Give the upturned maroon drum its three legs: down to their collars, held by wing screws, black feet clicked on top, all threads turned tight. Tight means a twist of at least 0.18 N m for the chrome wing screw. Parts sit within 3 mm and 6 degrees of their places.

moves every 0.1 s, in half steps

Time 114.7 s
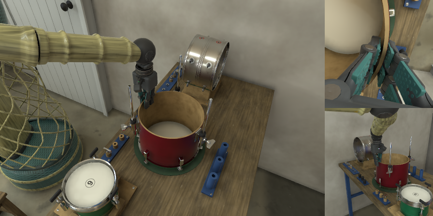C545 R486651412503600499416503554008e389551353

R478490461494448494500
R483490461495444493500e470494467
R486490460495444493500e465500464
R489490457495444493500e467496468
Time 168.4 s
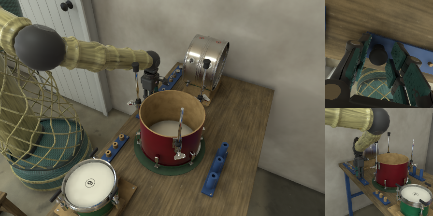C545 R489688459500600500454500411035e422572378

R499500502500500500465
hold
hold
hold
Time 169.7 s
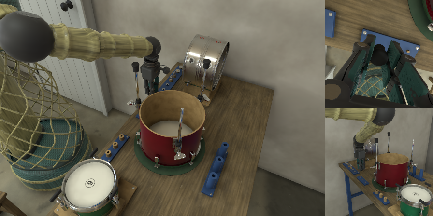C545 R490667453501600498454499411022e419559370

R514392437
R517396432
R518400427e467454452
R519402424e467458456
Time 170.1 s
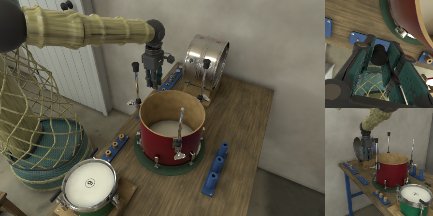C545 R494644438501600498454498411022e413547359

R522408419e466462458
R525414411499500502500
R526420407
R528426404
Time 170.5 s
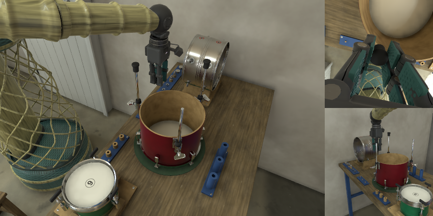C545 R499624419500600498454498411022e405539350

R528430401
R529432399
R527434398
R529434399500500500500e478486481
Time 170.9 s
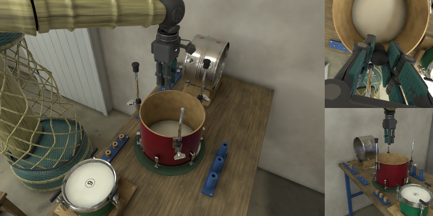C545 R505609397500600498454498411022e399533345

R527436398e481488485
R530434397e489486491
R529432399
R525434406500500500500
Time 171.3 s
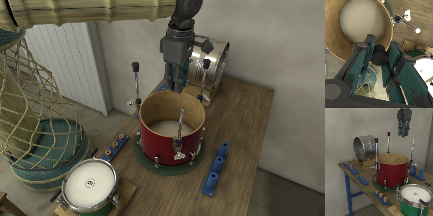C545 R512595374500600499454499411022e396530342

R522438416
R519448437501500498500
R512466461
R506484485
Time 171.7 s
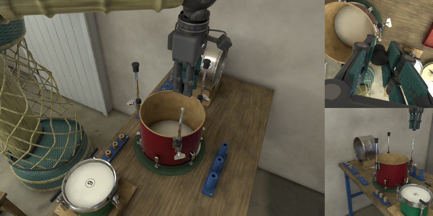C545 R516584359500600501454501411022e396527343

R501494498
hold
hold
hold
hold
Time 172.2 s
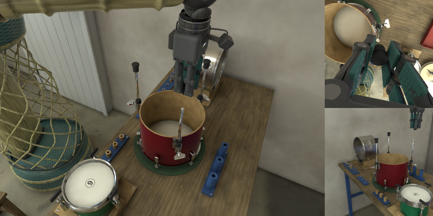C545 R516584359500600500454500411022e396527343

R498512503
R498526503
R498542503
R498550503
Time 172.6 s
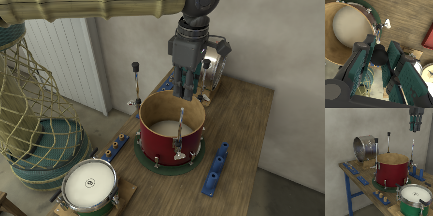C545 R516589359500600500454500411022e397529343

R498548503
R498538503
R496530503
R497524501
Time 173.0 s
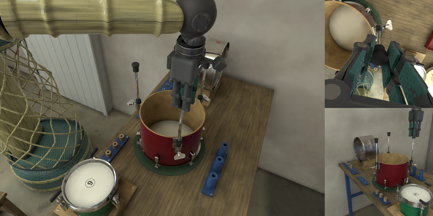C545 R515598359500600500454500411022e397533342

R499520502
R499522502
R499524502
R499526502
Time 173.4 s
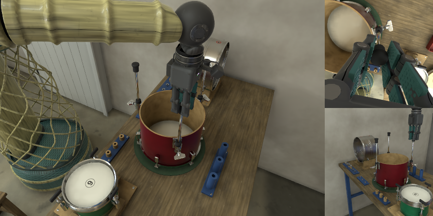C545 R515603359500600500454500411022e397534342

R499528502
R499538502
R499540502
R500540500
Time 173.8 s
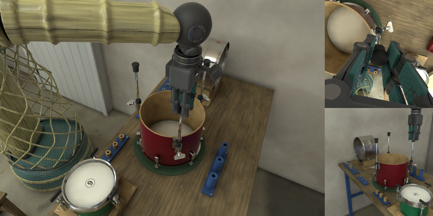C545 R515604359502600500454500411022e397535342

R500540500
hold
hold
R500534500
R500528500
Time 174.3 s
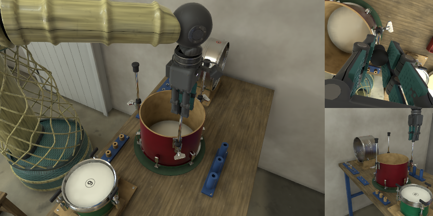C545 R515604359501600500454500411022e397535342

R499518502
R499508502501500503516
R499504502
R501498503499500502500
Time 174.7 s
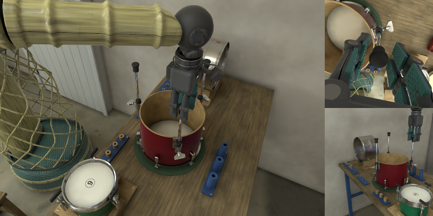C545 R515605359500600500454500411038e397535342

R501486503
R498478503500500500512
R496464503
R497450501
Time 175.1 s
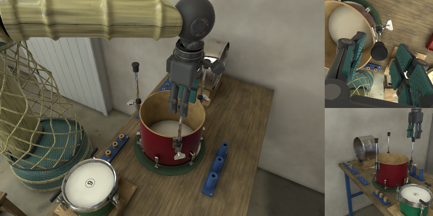C545 R515599359500600500454500411050e397533342

R488440500
R476434503500500500540
R454438504e464482471
R437446506
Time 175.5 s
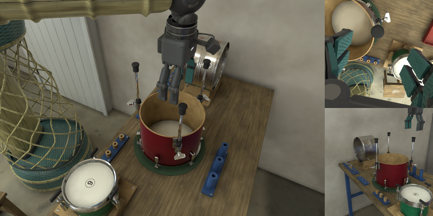C545 R508586360500600500454500411091e391528338

R426456502
R426462502
R441472504
R463484505
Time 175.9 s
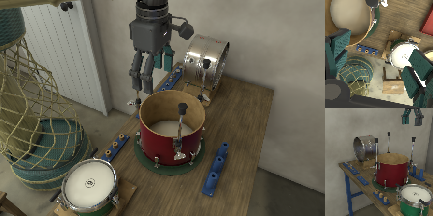C545 R494578360501600500454500411090e379525329

R484492505
hold
hold
R499500502
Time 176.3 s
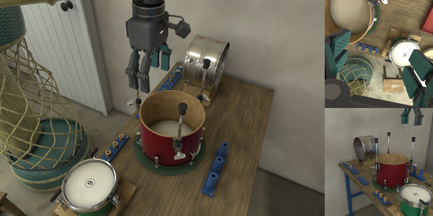C545 R493578360500600500453500411090e377525328

hold
hold
hold
hold
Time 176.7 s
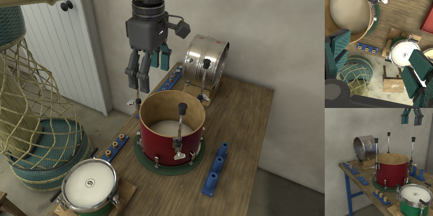C545 R493578360500600500453500411090e377525328

hold
hold
hold
hold
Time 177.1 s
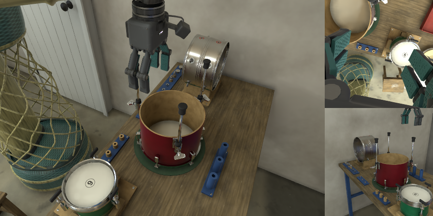C545 R493578360500600500454500411090e377525328

done
